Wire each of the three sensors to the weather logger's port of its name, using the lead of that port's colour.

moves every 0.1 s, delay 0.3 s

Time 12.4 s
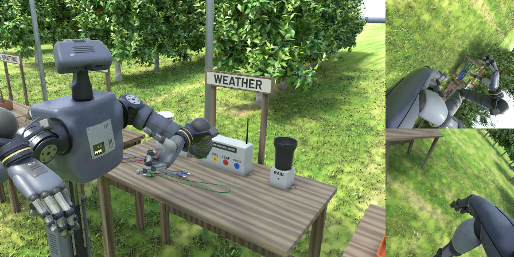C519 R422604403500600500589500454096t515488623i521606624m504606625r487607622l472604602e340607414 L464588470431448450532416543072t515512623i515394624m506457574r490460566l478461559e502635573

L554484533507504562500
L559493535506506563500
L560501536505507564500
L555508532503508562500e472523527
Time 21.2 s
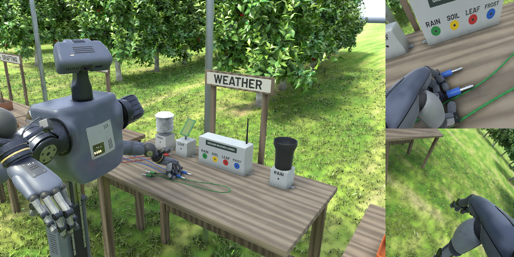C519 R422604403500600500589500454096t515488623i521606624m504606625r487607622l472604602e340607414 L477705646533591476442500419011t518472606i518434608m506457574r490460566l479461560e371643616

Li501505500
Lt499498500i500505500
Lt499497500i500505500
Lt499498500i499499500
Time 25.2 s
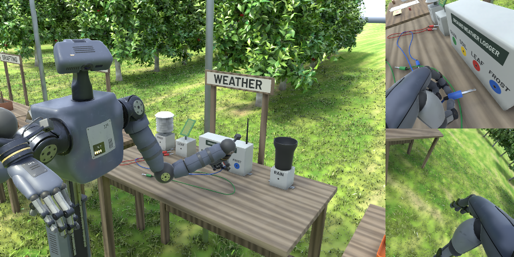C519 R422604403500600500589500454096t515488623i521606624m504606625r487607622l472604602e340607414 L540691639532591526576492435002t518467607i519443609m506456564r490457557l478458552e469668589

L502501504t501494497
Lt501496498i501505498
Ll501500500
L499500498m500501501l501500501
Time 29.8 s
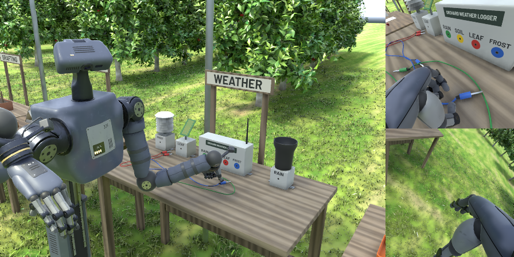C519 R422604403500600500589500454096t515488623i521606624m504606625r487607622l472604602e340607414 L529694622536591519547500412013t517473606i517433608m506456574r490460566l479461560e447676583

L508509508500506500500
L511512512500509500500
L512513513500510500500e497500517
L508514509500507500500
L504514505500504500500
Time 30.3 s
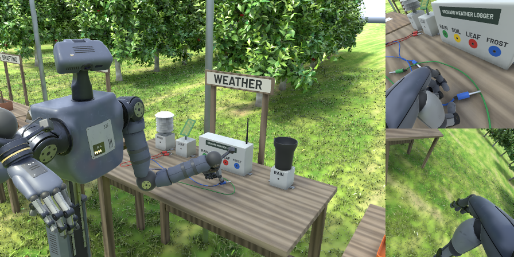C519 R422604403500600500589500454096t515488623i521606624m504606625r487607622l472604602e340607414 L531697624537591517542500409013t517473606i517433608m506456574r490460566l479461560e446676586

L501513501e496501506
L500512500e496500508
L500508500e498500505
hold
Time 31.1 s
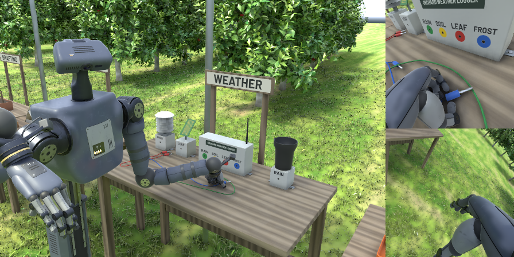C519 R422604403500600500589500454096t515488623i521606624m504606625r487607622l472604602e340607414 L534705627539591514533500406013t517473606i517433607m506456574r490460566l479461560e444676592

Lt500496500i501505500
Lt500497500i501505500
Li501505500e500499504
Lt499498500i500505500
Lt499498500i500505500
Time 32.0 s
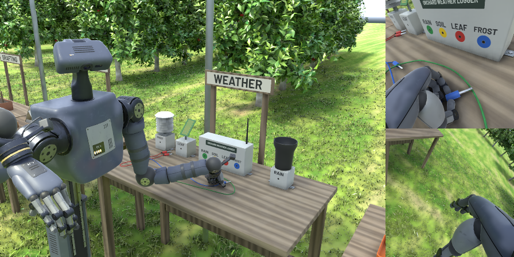C519 R422604403500600500589500454096t515488623i521606624m504606625r487607622l472604602e340607414 L534705627539591514533500406004t518468606i518442608m506456574r490460566l479461560e444676594

Lt500493497i501508496m500500497r500500497
Lm500500497r500500497l501499498
Lm500500497r500500497l500500498
Lm500500497r500500497l500500498
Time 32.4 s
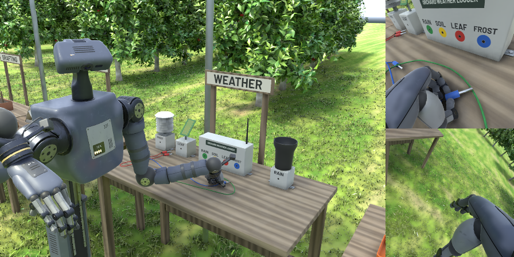C519 R422604403500600500589500454096t515488623i521606624m504606625r487607622l472604602e340607414 L534705627538591514533500406001t518466605i519442607m506456570r490460563l479461556e444676594

hold
L500500500m500500497r500499497l500499498
L500491501499499500500e504499505
L502481502499496500500t500495498i501507497m500500497r500499498l500499498e509498506
L504475505499491499500t501498499i501505498m500499498r500499498e518496501
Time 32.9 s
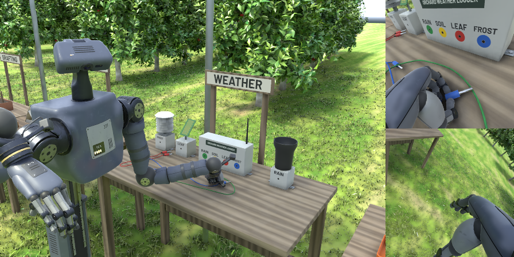C519 R422604403500600500589500454096t515488623i521606624m504606625r487607622l472604602e340607414 L534705627538591514533500406001t518466605i518442607m506456566r490460559l479460554e444676594

L506475507498486499500i501504499m500499499l500499499
L508479509498483499500m500500501r499498500
L509484511498482499500t500498499
L509490511498481498500r500499501l501500501e530490488
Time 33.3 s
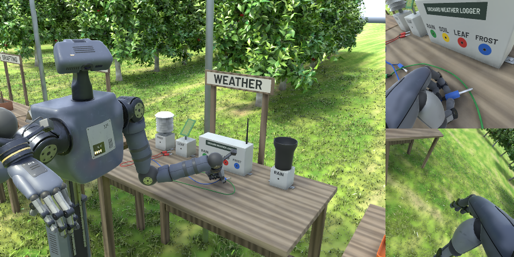C519 R422604403500600500589500454096t515488623i521606624m504606625r487607622l472604602e340607414 L535697629538591516542498409002t518466606i518442608m506455563r490459557l478459552e451674594

L509495511498481498500e529489488
L510501512498482499500e527488492
L511504515499484499500e527487493
L512507516499489499500e523488491
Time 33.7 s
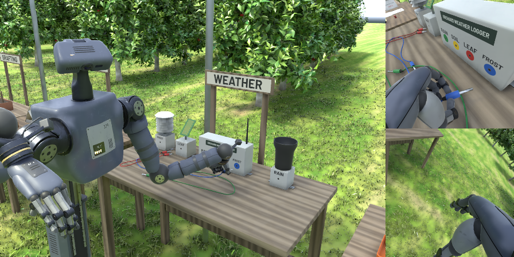C519 R422604403500600500589500454096t515488623i521606624m504606625r487607622l472604602e340607414 L539691633535591523565494424002t518466606i519442608m506456564r490457557l478458552e464670590

L512508515499494499500e518490493
L507506509i500505497e510494496
hold
hold
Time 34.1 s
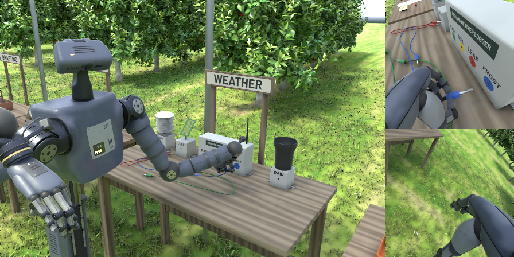C519 R422604403500600500589500454096t515488623i521606624m504606625r487607622l472604602e340607414 L543693640531591527579492439002t518466606i519442608m506456564r490457557l479458552e475665587

L500499500
Li501504498
L501500501
L505500504500499500500
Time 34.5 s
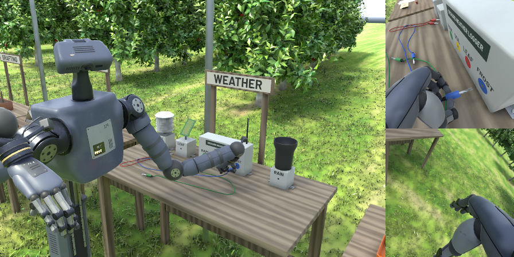C519 R422604403500600500589500454096t515488623i521606624m504606625r487607622l472604602e340607414 L544694641531591527579491440002t518466606i518442608m506456564r490457557l479458552e475664587

L509500508
L509499509
L507500508
L506500507
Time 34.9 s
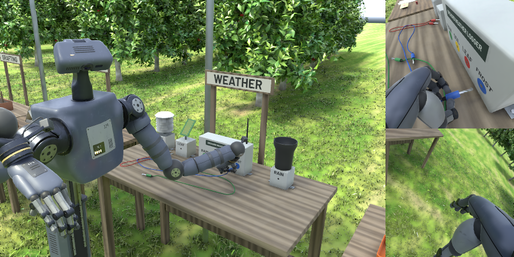C519 R422604403500600500589500454096t515488623i521606624m504606625r487607622l472604602e340607414 L546694643531591528580491440002t518466606i519442608m506456564r490457557l479458552e478663588

L505500506
L503500504
hold
hold
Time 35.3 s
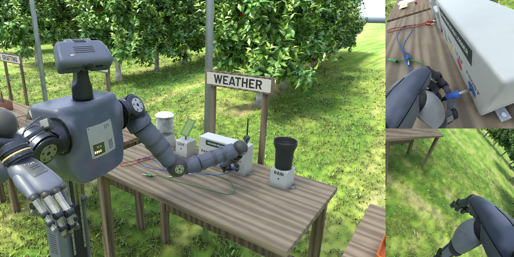C519 R422604403500600500589500454096t515488623i521606624m504606625r487607622l472604602e340607414 L549694646531591528580491440002t518466606i519442608m506456564r490457557l479458552e480661590

hold
L501500500t500495497i501507496m500500501
L502500501t501491495i502511494
L505500503t501490495m500500499r500500499
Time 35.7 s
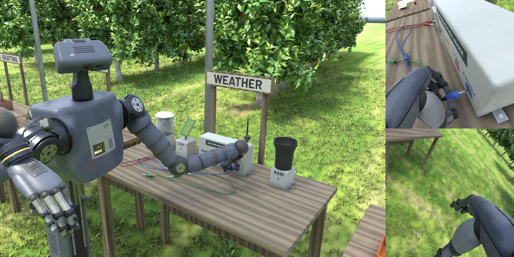C519 R422604403500600500589500454096t515488623i521606624m504606625r487607622l472604602e340607414 L549694647531591528580491440002t518466606i519442608m506456564r490457557l479458552e481661590

L507500506t501489496i502512494l500500499
L507499508t502487494i503514492m500499499
L508500509t502485492i503516490m500499499
L508501509t503483490i504518488
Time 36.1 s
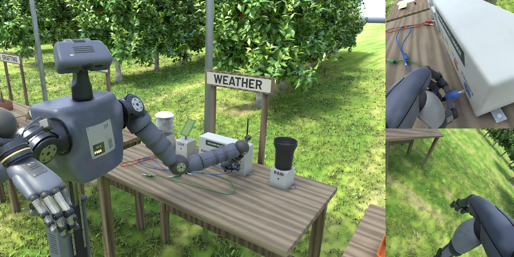C519 R422604403500600500589500454096t515488623i521606624m504606625r487607622l472604602e340607414 L551694647530591528580491441001t517465605i518443608m507456564r490457557l479458552e482659591

L509500510501500499500t504481489i505520486
L510500512t504479488i505522485
L510500511t504478486i505523484r499499499
L508500508
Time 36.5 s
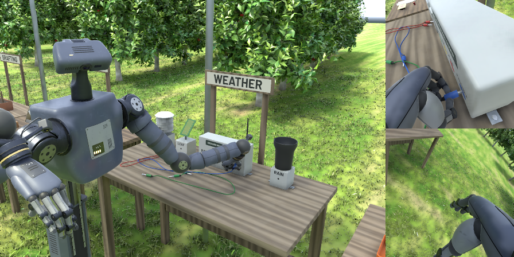C519 R422604403500600500589500454096t515488623i521606624m504606625r487607622l472604602e340607414 L552694650531591528580491441001t517465605i518443607m506455563r490457557l478458551e484658593

hold
hold
hold
L502500502t504483490i504518488
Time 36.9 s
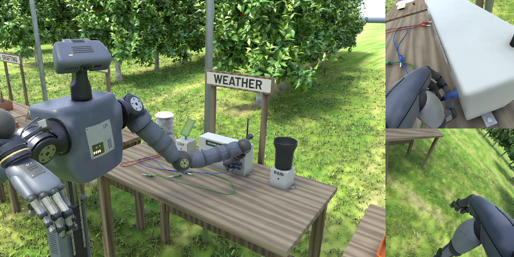C519 R421604403500600500589500454096t515488623i521606624m504606625r487607622l472604602e340607414 L553694651531591528580491441001t516464605i518442608m506455563r490457556l478458551e485657594

L499500499t501494497i501507497
L499500499t500501500i500499500
L499499499t499502500i500498500
L496490496t500503500i500497500
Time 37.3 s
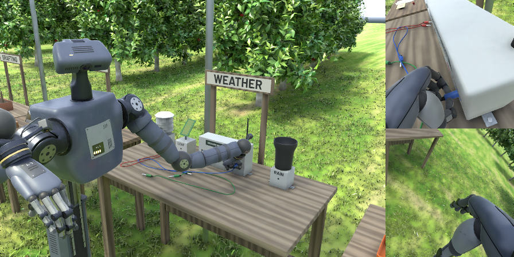C519 R422604403500600500589500454096t515488623i521606624m504606625r487607622l472604602e340607414 L553694651531591529580491441001t517465605i518442608m506455563r489457556l478458551e484658593

L492481494500501500500t499504500i499497500
L485477495500506501500t500506500i499494499m500501505r500502503l500500503
L478478498500511501500m500502507r500501503l500501503e478517495
L472483502500515501500t501502501i500497500m500502508r500502506l501502506e471520493
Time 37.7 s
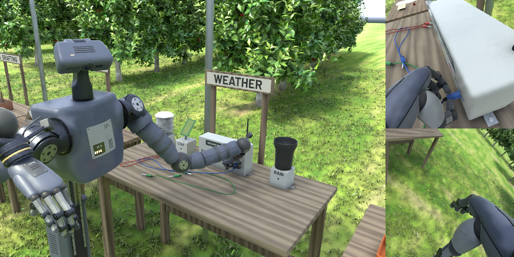C519 R422604403500600500589500454096t515488623i521606624m504606625r487607622l472604602e340607414 L552690649531591528580491440007t516468606i518439608m506455563r489457556l478458551e483659592

L468488505501517501500m500500506r500501503l500501503
L468491506501518501500r500500502l500500503
L469492506501519501500m500500502r500500502l500500502e459519514
L469493507501519500500e457516518
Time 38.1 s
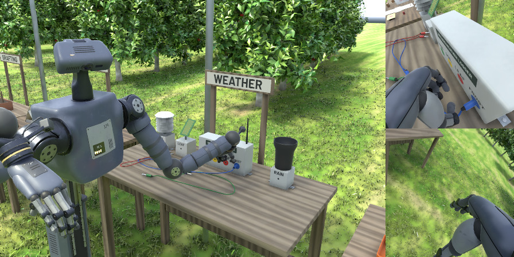C519 R422604403500600500589500454096t515488623i521606624m504606625r487607622l472604602e340607414 L540682649536591522565492425012t517472606i518434608m506457572r490459562l478460556e471667590

L468495507501519500500m500500501r500500502e457513515
L469496506501518501500r500500502l501500501e458510512
L469498505501518501500
L469499506501519500500
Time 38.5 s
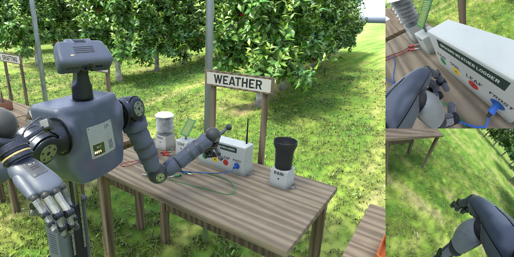C519 R422604403500600500589500454096t515488623i521606624m504606625r487607622l472604602e340607414 L527679652540591512541494409012t517472607i518434608m506457574r490459564l478460558e453674596

L469499507501519500500r500501501l500501501
L469500506501519500500
L469502506501519500500e451496511
L469504506501519500500e449492511
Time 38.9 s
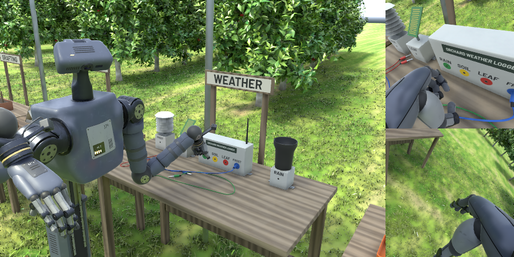C519 R422604403500600500589500454096t515488623i521606624m504606625r487607622l472604602e340607414 L513678654541591502514496401012t517472607i518434608m506456574r490459565l479461559e434676600

L469506506501519500500
L469507506501519500500
L470509506501519500500
L470512506501519500500e443471515
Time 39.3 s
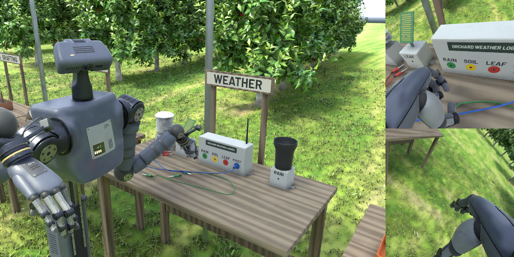C519 R422604403500600500589500454096t515488623i521606624m504606625r487607622l472604602e340607414 L500680656540591492486497401012t517472607i518434608m506456574r490460566l478461560e412673604

L470515506501518499500e438459523
L470516506500518499500e442451526
L472518505500517499500e452448526
L480520504500512500500e469459521
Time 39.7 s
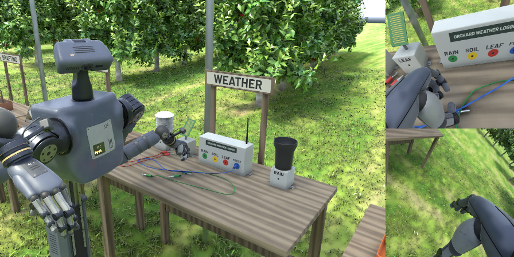C519 R422604403500600500589500454096t515488623i521606624m504606625r487607622l472604602e340607414 L487685658536592483458500409012t517472607i518434608m506456574r490460566l478461560e388661610

L488520502500507500500e485478511
L495513501
hold
hold
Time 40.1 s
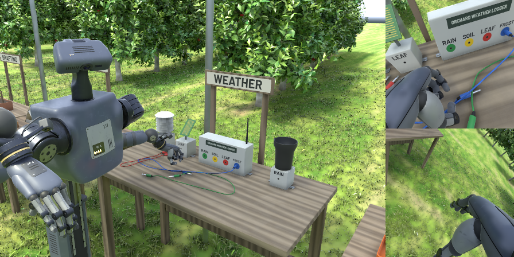C519 R422604403500600500589500454096t515488623i521606624m504606625r487607622l472604602e340607414 L477693659533591477442500418012t517472607i518434608m506456574r490460566l478461560e373644618

hold
L511501496500501500500
L522503492500502500500
L534504488
L540505485
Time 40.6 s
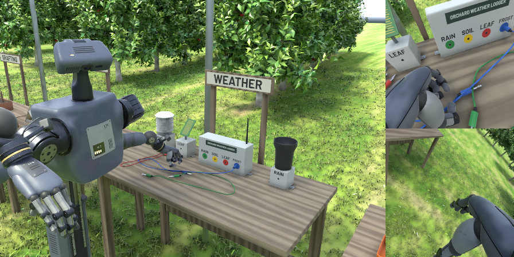C519 R422604403500600500589500454096t515488623i521606624m504606625r487607622l472604602e340607414 L477694659533591476442500419012t517472607i518434608m506456574r490460566l478461560e374645619

L540506485
L535508487
L524513490
L512517493
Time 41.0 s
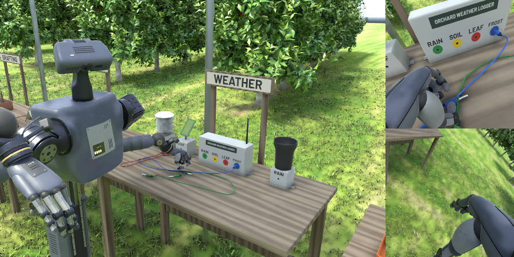C519 R422604403500600500589500454096t515488623i521606624m504606625r487607622l472604602e340607414 L492696654533591476440500420012t517472607i518434608m506456574r490460566l478461560e387656620

L499513491
L490505486
L485501483
L484500482
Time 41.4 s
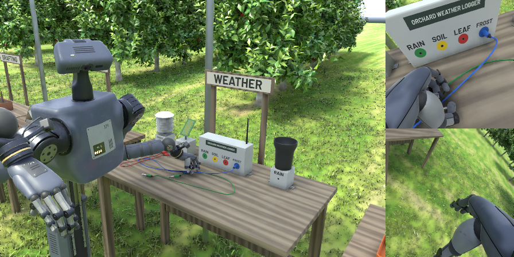C519 R422604403500600500589500454096t515488623i521606624m504606625r487607622l472604602e340607414 L501702650532591476440500420012t517472607i518434608m506456574r490460566l478461560e393661618

L485500482e482491492
L488500485e484488500
L495499497e492491507
L502496507
